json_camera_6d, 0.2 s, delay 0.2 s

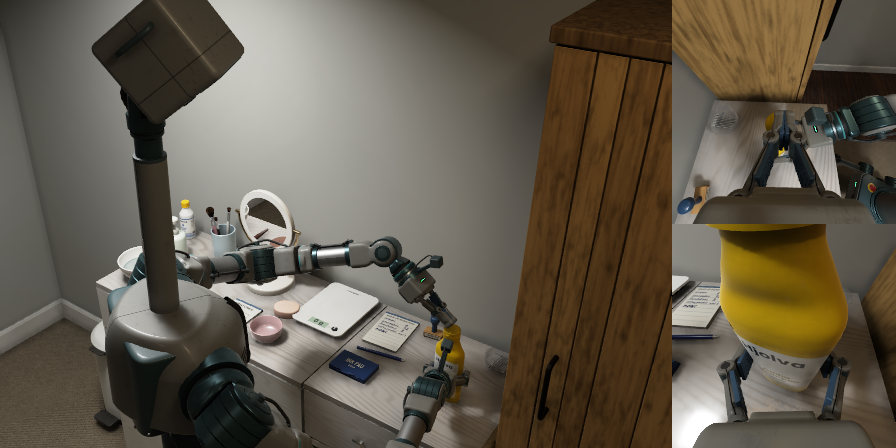R 279 363 1817, 36 -4 93, 92 20 -34, 73. L 264 225 1727, 67 73 -13, -58 40 -71, 0. Base. Camera 1272, 0 -87 -49
{"right": {"position": [0.279, 0.363, 1.817], "rotation": [0.169, -0.979, -0.110, 0.919, 0.197, -0.342], "gripper": 0.073}, "left": {"position": [0.264, 0.225, 1.727], "rotation": [0.472, -0.552, -0.687, -0.577, 0.396, -0.714], "gripper": 0.000}, "base": [0.000, 0.000, 0.000]}

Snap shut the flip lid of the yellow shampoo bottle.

{"right": {"position": [0.269, 0.368, 1.793], "rotation": [0.170, -0.979, -0.111, 0.918, 0.198, -0.342], "gripper": 0.096}, "left": {"position": [0.232, 0.176, 1.725], "rotation": [0.473, -0.550, -0.688, -0.577, 0.397, -0.714], "gripper": 0.001}, "base": [0.000, 0.000, 0.000]}
